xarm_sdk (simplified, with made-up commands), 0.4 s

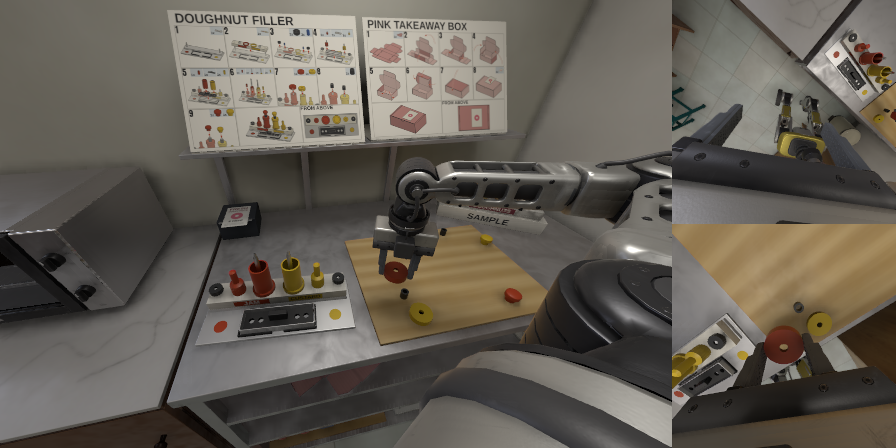R 294 -358 124, 0 -1 -100, -77 -63 0, 49. L 330 200 468, 0 0 -100, 0 -100 0, 110. Base. Head -38 36. Camera 109 -53 488, 64 -49 -59, -61 -79 0
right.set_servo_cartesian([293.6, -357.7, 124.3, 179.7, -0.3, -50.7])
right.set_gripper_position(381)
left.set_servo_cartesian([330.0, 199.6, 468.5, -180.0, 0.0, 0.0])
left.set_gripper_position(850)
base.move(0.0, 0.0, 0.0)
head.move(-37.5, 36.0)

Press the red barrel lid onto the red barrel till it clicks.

right.set_servo_cartesian([352.4, -286.8, 154.4, 180.1, -0.2, -45.1])
right.set_gripper_position(303)
left.set_servo_cartesian([330.1, 199.7, 468.3, -180.0, 0.0, 0.0])
